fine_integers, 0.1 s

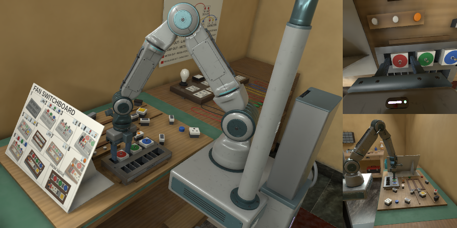R 409 225 885, 0 0 -100, -1 -100 0, 57. Base. Camera -273 821 1578, 53 -69 -48, -75 -65 10
40908,22463,88524,-31373,167,3,5730,0,0,0

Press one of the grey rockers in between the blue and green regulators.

40912,22456,88867,-31369,172,32,5730,18,0,0
